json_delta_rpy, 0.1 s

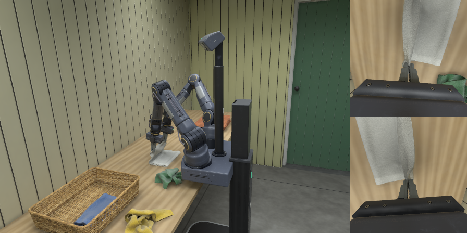R 448 -227 906, 19 0 -98, 98 0 19, 3. L 446 -31 910, 20 0 -98, -98 0 -20, 4. Base. Camera -357 1399 1612, 38 -88 -28, -92 -39 -5

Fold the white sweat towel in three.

{"right": {"position": {"x": -8.0, "y": 0.0, "z": -4.2}, "rotation": {"roll": 0.0, "pitch": -1.1, "yaw": 0.0}, "grip": 0.00}, "left": {"position": {"x": -8.4, "y": 0.1, "z": -4.7}, "rotation": {"roll": 0.1, "pitch": -1.3, "yaw": 0.0}, "grip": 0.01}}
